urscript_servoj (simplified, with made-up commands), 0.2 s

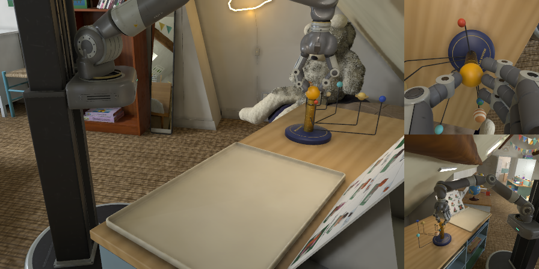R joints 27 55 41 58 -61 92 -169, 761 -88 909, 0 0 -100, -87 50 0, 32, tips 0 -28 176, 30 24 177, 0 27 178, -30 24 177. Torso joints 657. Base. Camera 238 -1188 1207, 12 92 -38, 99 -13 0
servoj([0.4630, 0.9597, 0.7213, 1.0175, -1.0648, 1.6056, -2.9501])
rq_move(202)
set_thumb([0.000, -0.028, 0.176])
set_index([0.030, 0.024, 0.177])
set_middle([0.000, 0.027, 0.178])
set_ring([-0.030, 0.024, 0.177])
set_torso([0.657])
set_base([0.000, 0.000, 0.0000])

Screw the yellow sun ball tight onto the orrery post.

servoj([0.4576, 0.9583, 0.7126, 1.0155, -1.0575, 1.6041, -2.6637])
rq_move(229)
set_thumb([0.000, -0.022, 0.174])
set_middle([0.000, 0.024, 0.177])
set_ring([-0.030, 0.023, 0.177])
set_base([0.000, 0.000, 0.0003])
